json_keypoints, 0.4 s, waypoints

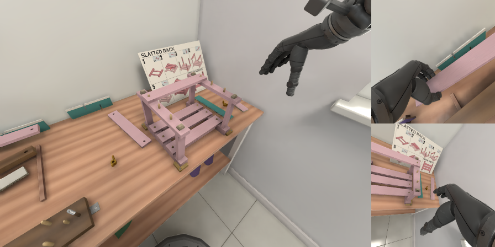R 467 -326 1089, 0 0 -100, 100 0 0, 96, tips 15 -12 123, 21 106 124, 4 106 125, -13 107 122, -28 104 102. L 521 681 856, 3 2 -100, -89 -46 -4, 44, tips 15 -17 124, 20 -75 125, 4 -75 125, -12 -74 122, -27 -72 110. Base. Camera 163 -14 1263, 69 -14 -71, -17 -99 3
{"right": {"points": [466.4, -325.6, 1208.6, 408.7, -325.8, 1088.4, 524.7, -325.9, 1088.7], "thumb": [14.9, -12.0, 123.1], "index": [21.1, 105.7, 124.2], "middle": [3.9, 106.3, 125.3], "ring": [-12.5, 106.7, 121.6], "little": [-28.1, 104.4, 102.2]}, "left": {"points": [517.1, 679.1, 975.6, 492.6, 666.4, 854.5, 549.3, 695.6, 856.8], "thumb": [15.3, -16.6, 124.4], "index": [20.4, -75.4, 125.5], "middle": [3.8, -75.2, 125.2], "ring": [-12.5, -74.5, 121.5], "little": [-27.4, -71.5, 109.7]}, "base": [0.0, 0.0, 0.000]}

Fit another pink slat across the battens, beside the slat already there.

{"right": {"points": [466.6, -326.3, 1208.3, 408.5, -326.2, 1088.3, 524.5, -326.4, 1088.2]}, "left": {"points": [521.6, 638.6, 1005.6, 502.0, 628.4, 885.1, 546.2, 651.4, 886.2], "thumb": [14.3, -45.5, 116.4], "index": [21.0, -60.0, 122.0], "middle": [3.7, -67.0, 122.9], "ring": [-12.6, -69.9, 120.9], "little": [-27.3, -71.4, 109.7]}, "base": [0.4, -0.6, 0.000]}
